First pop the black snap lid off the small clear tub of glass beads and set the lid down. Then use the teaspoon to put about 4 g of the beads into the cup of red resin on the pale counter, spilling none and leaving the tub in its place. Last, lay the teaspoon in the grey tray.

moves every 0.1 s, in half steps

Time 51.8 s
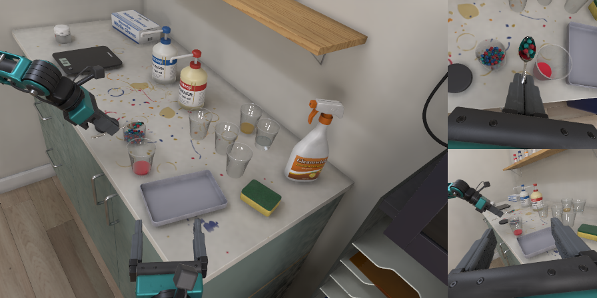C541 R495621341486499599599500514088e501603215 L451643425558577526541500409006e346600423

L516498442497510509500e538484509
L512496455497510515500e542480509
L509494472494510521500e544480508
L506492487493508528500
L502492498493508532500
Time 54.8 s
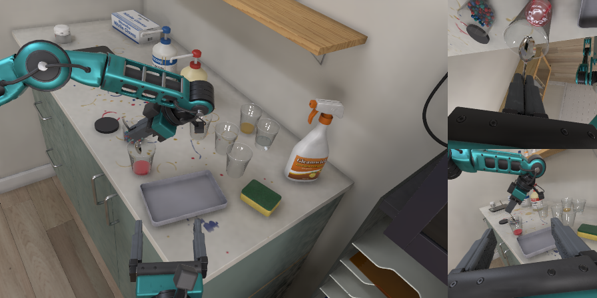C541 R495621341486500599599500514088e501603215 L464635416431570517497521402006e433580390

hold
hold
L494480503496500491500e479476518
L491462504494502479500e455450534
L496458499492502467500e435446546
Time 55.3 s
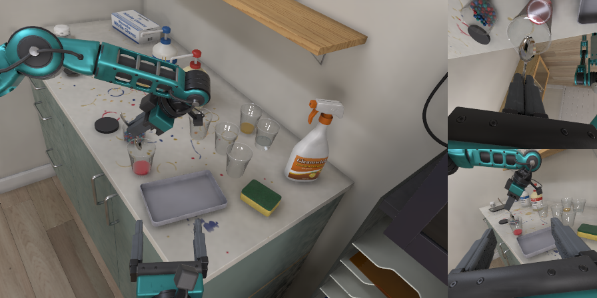C541 R495621341486500599599500514088e501603215 L463631416437576516498519402006e427574393

L507464493490502457500e425448546
L524482484490504445500
L538500473489502437500e421470546
L551516467489502435500e428496551
L559530465490502435500e437506546
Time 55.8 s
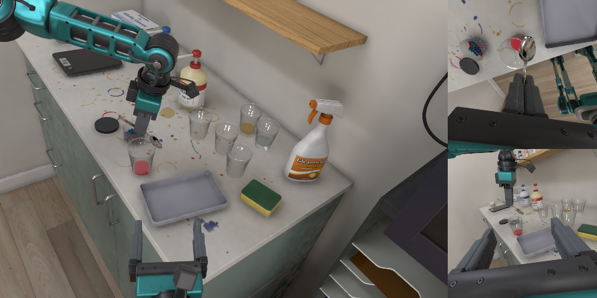C541 R495621341486499599599500514088e501603215 L471628411485598510503510401006e407565406

L565544464491498439500
L568554462494496444500
L572566461495496450500
L573572463496496454500
L563578468497496458500e522538510
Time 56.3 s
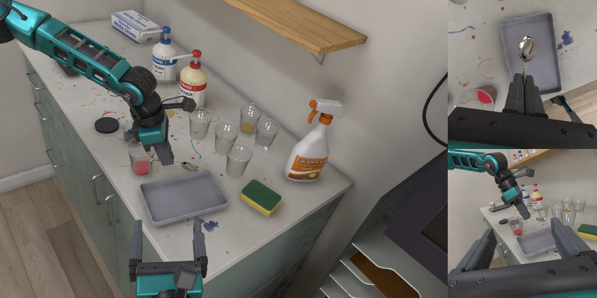C541 R495621341486500599599500514088e501603215 L491643400536593506509503400006e402570412

L550580473498498464500e523550514
L531574482499498474500e517556517
L517562491501498484500e513550514
L508536497501500492500
L502514500
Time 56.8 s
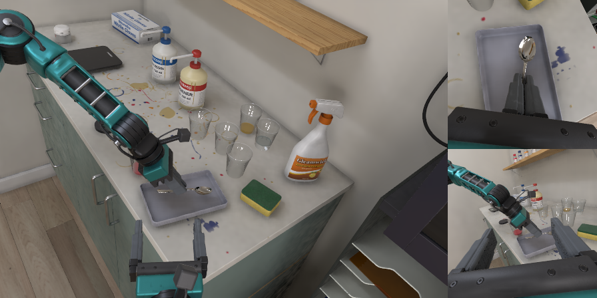C541 R495621341486500599599500514088e501603215 L499659396555583506511500401006e406582416

hold
hold
hold
hold
L500514500
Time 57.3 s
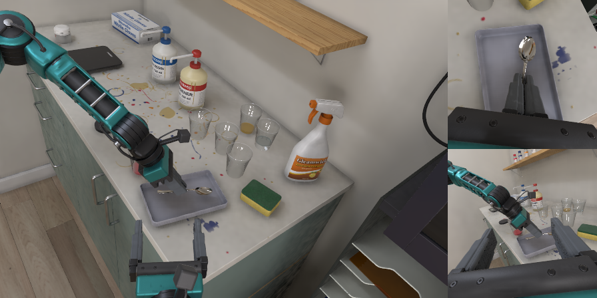C541 R495621341486500599599500514088e501603215 L499660396555583506511500401006e406582416

L500528500
L500528500
L500522500500500500520
L500512500
L500504500
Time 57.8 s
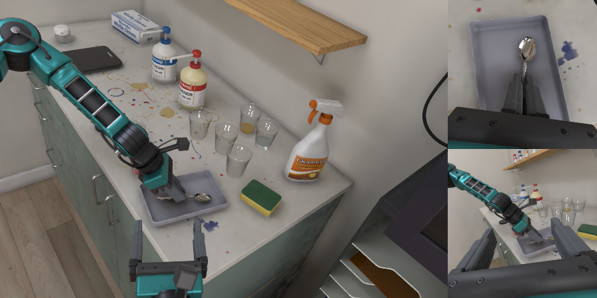C541 R495621341486500599599500514088e501603215 L499666396555583506511500401013e408586416

hold
hold
hold
hold
hold
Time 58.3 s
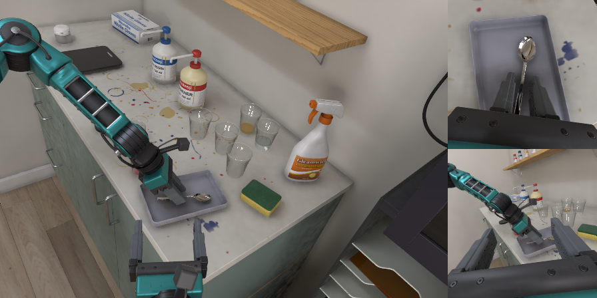C541 R495621341486500599599500514088e501603215 L499666396555583506511500401026e408586416

L496478501500500500505
L494452501500500500519
L487430498e473456499
L479418498500500500524
L471414497
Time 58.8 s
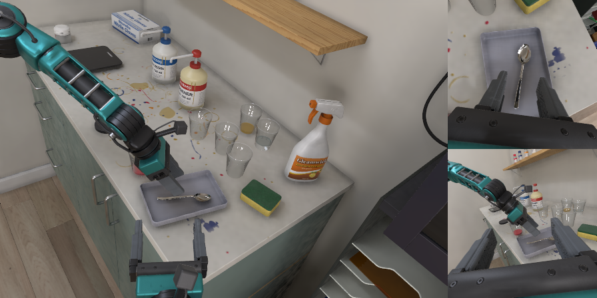C541 R495621341486499599599500514088e501603215 L496652396555583506511500401053e402577416

L467416496
L471426497
L477442498
L487468498
L496490499
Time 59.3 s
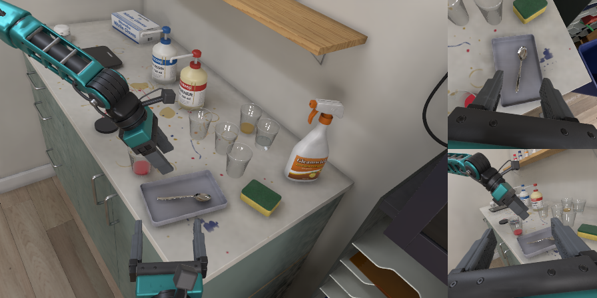C541 R495621341486499599599500514088e501603215 L489634395555583506511500401060e392571417

hold
hold
hold
hold
hold
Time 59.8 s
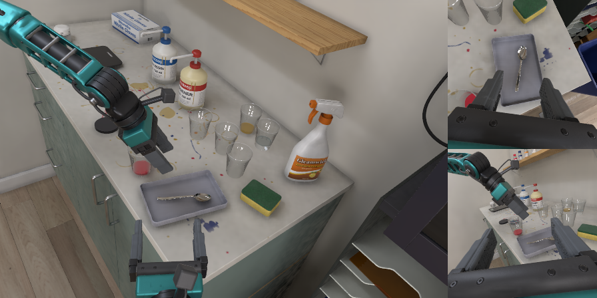C541 R495621341486500599599500514088e501603215 L489634395555583506511500401060e392571417

hold
hold
hold
hold
hold
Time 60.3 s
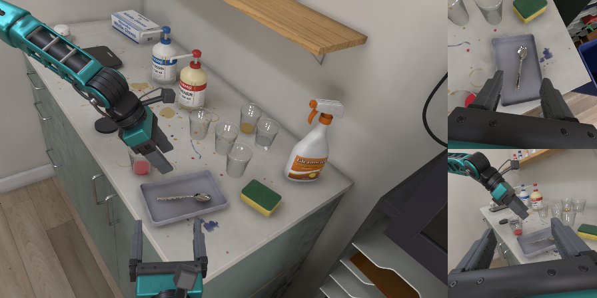C541 R495621341486500599599500514088e501603215 L489634395555583506511500401060e392571417

hold
hold
hold
hold
hold
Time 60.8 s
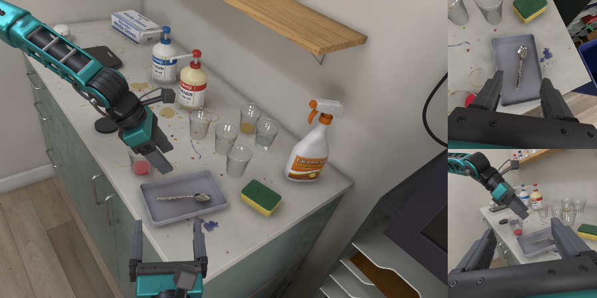C541 R495621341486500599599500514088e501603215 L489634395555583506511500401060e392571417

done
